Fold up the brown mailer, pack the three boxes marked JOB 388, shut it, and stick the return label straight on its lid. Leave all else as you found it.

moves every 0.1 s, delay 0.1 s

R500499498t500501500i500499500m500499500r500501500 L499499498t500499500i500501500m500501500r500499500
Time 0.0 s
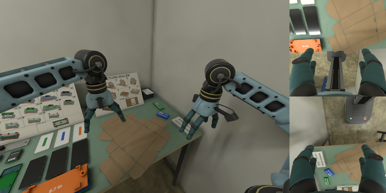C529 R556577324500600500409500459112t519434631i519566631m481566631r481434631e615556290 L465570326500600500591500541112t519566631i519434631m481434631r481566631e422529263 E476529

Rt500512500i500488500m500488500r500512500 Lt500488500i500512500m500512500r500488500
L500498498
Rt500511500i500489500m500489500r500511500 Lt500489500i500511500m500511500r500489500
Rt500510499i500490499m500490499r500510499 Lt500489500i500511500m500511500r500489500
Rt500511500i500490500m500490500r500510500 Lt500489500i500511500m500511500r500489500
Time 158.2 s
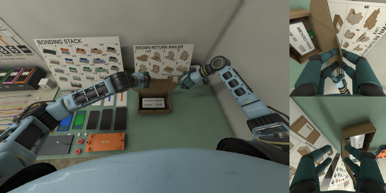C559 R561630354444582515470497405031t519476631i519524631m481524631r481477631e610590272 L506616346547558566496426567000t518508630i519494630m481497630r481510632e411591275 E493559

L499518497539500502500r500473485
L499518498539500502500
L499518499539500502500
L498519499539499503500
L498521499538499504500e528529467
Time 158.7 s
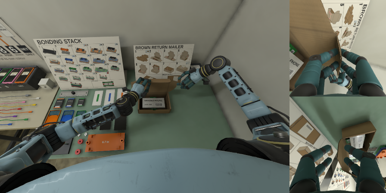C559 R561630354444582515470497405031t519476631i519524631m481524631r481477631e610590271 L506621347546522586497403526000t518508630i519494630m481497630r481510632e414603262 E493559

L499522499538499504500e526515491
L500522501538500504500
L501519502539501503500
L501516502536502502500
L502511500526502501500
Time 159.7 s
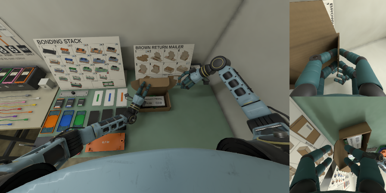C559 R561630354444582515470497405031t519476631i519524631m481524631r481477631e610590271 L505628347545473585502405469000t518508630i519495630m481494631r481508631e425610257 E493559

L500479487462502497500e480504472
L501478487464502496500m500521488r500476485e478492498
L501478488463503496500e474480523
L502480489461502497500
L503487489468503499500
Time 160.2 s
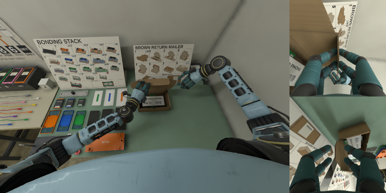C559 R561630354444582515470497405031t519476631i519524631m481524631r481477631e610590271 L505621344544517588497402520000t518507630i519494631m481494631r481507631e415607256 E493559

L503493490
hold
hold
hold
hold
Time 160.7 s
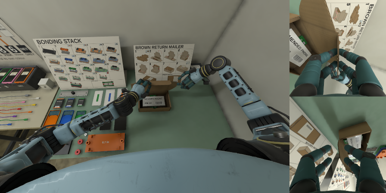C559 R561630354444582515470497405031t519476631i519524631m481524631r481477631e610590271 L506619341546536581498409542000t518507630i519494631m481494631r481507631e413603261 E493559

L499499498t500489495i500519490m500518490r500478488
L498499497t500495498i500508496m500508496r500491496
Lt500501500i500499500m500499500r500501500
L498498497t500503500i500497500m500497500r500503500
L498498497t500505500i500496500m500496500r500505500
L497497495t500515500i500484499m500484499r500514499
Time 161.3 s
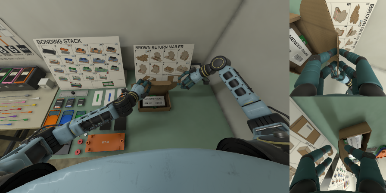C559 R561630354444582515470497405031t519476631i519524631m481524631r481477631e610590271 L506619341546537581498409542002t518510630i519491631m481492631r481510631e412603261 E493559

L492495488t500513501i500484500m500484500r500514500
L486491480498499499500i500488500m500488500r500511500
L472488474490497497500r500505500
L460487472480495494500
L449490475469493491500
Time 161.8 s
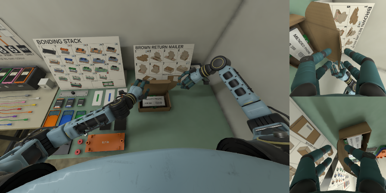C559 R561630354444582515470497405031t519476631i519524631m481524631r481477631e610590271 L500616335546540580496412547030t518523631i519477631m481477631r481524631e405599257 E493559

L444494482461492489500
L447502496456491487500
L454510512453490486500
L463519530452489486500
L471525543453489485500
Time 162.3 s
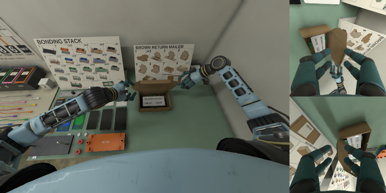C559 R561630354444582515470497405031t519476631i519524631m481524631r481477631e610590271 L481618332546570555477450583031t518523631i519476631m481477631r481524631e393586259 E493559

L485529550458490486500
L497530548466492488500
L503522533478495492500
L504512517488497496500
hold
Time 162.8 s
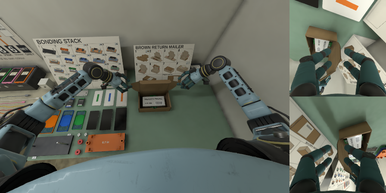C559 R561630353444582515470497405031t519476631i519524631m481524631r481477631e610590270 L476629348554581522462500593031t518523631i519476631m481477631r481524631e404586272 E493559

hold
hold
L499500499
hold
hold
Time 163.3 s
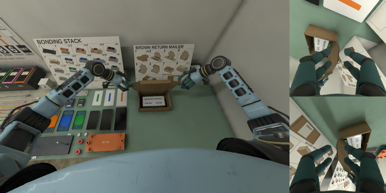C559 R561630354444582515470497405031t519476631i519524631m481524631r481477631e610590271 L477630350555581521462502592031t518523631i519476631m481477631r481524631e405586273 E493559

R493503499502500501500 L505504499502500500500
R487508499504500501500 L511508500504500500500
R482511499505500500500 L516511500505500500500
R480513499506500500500 L518512501506500500500
R480513499506500500500 L518513501506500501500
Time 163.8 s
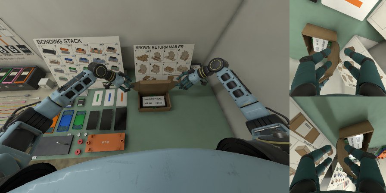C559 R558632354444581518470501405031t519476631i519524631m481524631r481476631e609592270 L480632350554580524462499592031t518523631i519476631m481477631r481524631e407588273 E493559

R481512499506500500500 L518513501505500501500
R486508499505500500500 L512509500504500500500
L507505499
R496501498
hold
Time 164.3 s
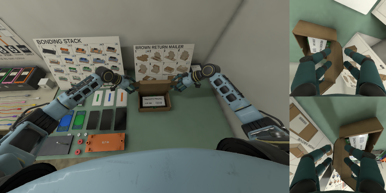C559 R552636354444579523470507405031t519476631i519524631m481524631r481476631e608595268 L485636351554579528462494592031t518523631i519476631m481477631r481524631e410590274 E493559

hold
hold
Rt500505500i500495500m500495500r500505500 Lt500495500i500505500m500505500r500495500
hold
Rt500505500i500495500m500495500r500505500 Lt500495500m500505500
Rt500505500i500495500m500495500r500505500 Lt500495500i500505500m500505500r500495500
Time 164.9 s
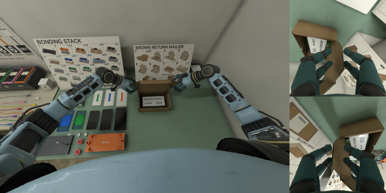C559 R552636354444579524470507405025t519480631i519521631m481521631r481479631e608595268 L486637351554579528462493592025t518520631i519479631m481479631r481521631e410590274 E493559

Rt500505500i500495500m500495500r500505500 Lt500495500i500505500m500505500r500495500
Rt500505500i500495500m500495500r500505500 Lt500495500i500505500m500505500
Rt500505500i500495500m500495500r500505500 Lt500501500i500505500m500505500r500495500
Rt500499500i500495500m500495500r500505500 Li500505500m500505500r500495500
Ri500495500m500495500r500505500 Li500505500m500505500
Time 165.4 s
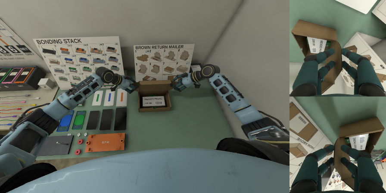C559 R552636354444579524470507405011t519486631i519514631m481514631r481487631e608595268 L486637351554579528462493592013t518515631i519486631m481487631r481514631e410590273 E493559

Ri500495500m500494500r500505500 Li500505500m500505500r500495500
Ri500495500m500494500r500505500 Li500505500m500505500r500495500
Ri500495500m500499500r500505500 Li500505500m500506500
Rt500501500i500499500m500498499r500501500 Li500505500m500501499r500495500
Rt500509496i500489494m500486493r500512494 Lt500494498i500506497m500508496r500494497
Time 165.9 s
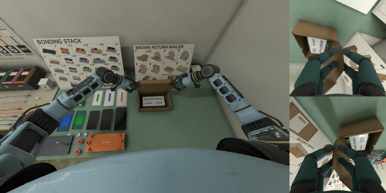C559 R552636354444579524470507405007t519483631i519507631m481510632r481492632e608595268 L486636351554579528462493592008t518518632i519493631m481491632r481509631e410590274 E493559

Rt500517493i500479487m500475486r500523486 Lt500486495i500516491m500519490r500482491
Rt500521489i500473481m500468479r500529480 Lt500480490i500524483m500529481r500473482
R500499499500502500500t500517492i500477485 L499499499500499500500t500482491i500523484m500531480r500471481
R500499499498508500500i500478485m500470480 L499498498498492500500m500530480r500472481
R500499498496515501500 L500498498496485500500
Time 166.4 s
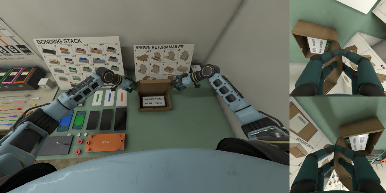C559 R552637354444579524469507405000t519489629i519502628m481508631r481494630e608595268 L486637351554579528461494592000t518512629i519499628m481493631r481506630e410590273 E493559

R499498497494521501500 L500498498495479499500
R499498496494524501500e499505490 L500499498494476499500
R499498495496525500500 L500499496496475499500
R498499494498526500500 L501499494498474499500
R498499492499526500500 L501499492499474500500
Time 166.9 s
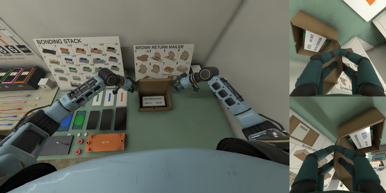C559 R551637353450581532447501415000t518489629i519502628m481508631r481495630e608596265 L486637351547581536440499580000t518512629i519499628m481493631r481506630e410592273 E493559

R498499491500526501500 L501499491500473500500
R498499491500527501500 L501499491500473500500e511515491
R498499492500527500500 L502499492500473500500
R497499492500527500500 L503499492500473500500
R496499491500527500500r500525483e483518488 L503499492500473500500
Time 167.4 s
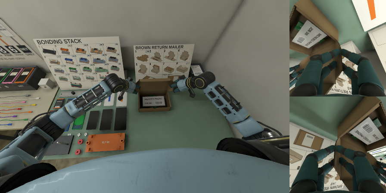C559 R550637351463581546422500438000t518488629i519502628m481509631r481496630e607599259 L488637348532581549417500556000t518512629i519499628m481492631r481505630e413597270 E493559

R495500491501527501500 L504499492501472500500
R494500491501528501500 L505499492501472499500
R493500491501528501500 L507499492501472499500t501485493r500475483
R492500491501528500500 L508500492502472499500
R489500492502527500500 L511500493502473500500
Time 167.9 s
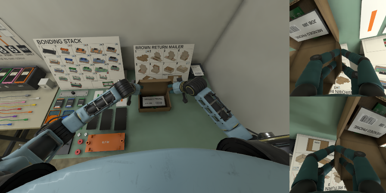C559 R547637348481580556405500468000t518488629i519502628m481509631r481496630e600606254 L490637346514581558403500524000t518512629i519499628m481491631r481504630e422602269 E493559

R487500492503527501500 L513500493503473500500
R484502491506524502500 L516501493506476499500
R483504490510520502500t500515493m500467479 L517503491510480499500i500521485m500532479r500474482
R487506487516514502500 L514506488516486499500
R491509485521507502500m500471480 L509508485521493500500
